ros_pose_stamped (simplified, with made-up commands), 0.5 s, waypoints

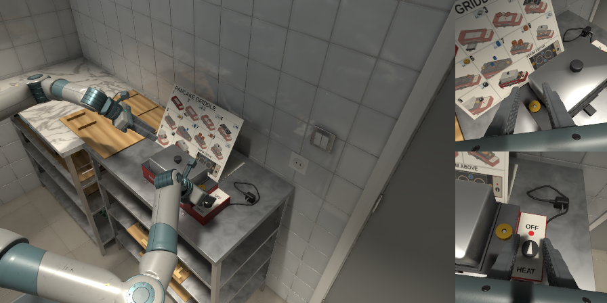R 714 -382 99, 65 2 -76, 4 -100 0, 41. L 718 -58 206, 62 -34 -71, -48 -88 0, 41. Base. Camera 170 -940 981, 58 50 -65, 69 -72 5
right_pose: {position: {x: 0.7137, y: -0.3823, z: 0.0990}, orientation: {x: -0.939, y: -0.018, z: -0.344, w: 0.006}}
right_gripper: {position: 0.0407}
left_pose: {position: {x: 0.7181, y: -0.0585, z: 0.2061}, orientation: {x: 0.895, y: -0.229, z: 0.370, w: 0.095}}
left_gripper: {position: 0.0408}
base: {forward: 0.0000, left: 0.0000, turn_left: 0.000}

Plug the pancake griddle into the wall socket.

right_pose: {position: {x: 0.7131, y: -0.3843, z: 0.1388}, orientation: {x: -0.917, y: -0.169, z: -0.355, w: 0.067}}
right_gripper: {position: 0.0677}
left_pose: {position: {x: 0.7178, y: -0.0583, z: 0.2064}, orientation: {x: 0.895, y: -0.229, z: 0.370, w: 0.095}}
